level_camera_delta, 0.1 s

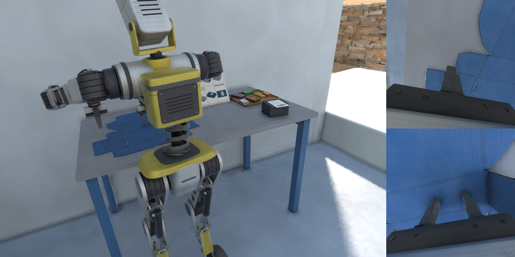R -317 560 1328, 0 100 0, 90 0 44, 50. L -563 504 1205, -1 100 0, 90 1 44, 0. Base. Camera 575, -3 42 91, 100 8 0

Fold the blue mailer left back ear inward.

R501509500500500500500 L500520502500500500500 B500500500
